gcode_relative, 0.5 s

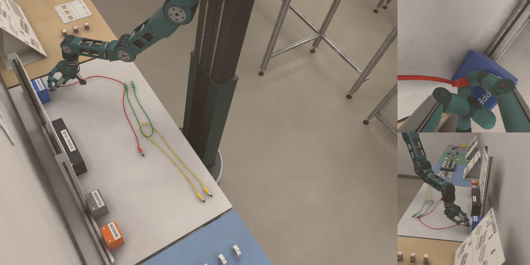R 526 -335 904, 74 0 -67, 67 0 74, 19, tips 0 29 105, 12 7 154, -10 6 153. Base. Camera 648 865 2256, -36 -41 -84, -84 53 10

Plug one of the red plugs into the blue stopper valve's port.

G91 G1 X0.0 Y-0.5 Z0.2 A0.0 B0.0 C0.0 S28.1
M100 (thumb) 0.0 -0.6 -3.4
M100 (index) 17.4 9.7 6.0
M100 (middle) -17.4 9.7 5.3
M100 (base) 0.1 0.0 0.1
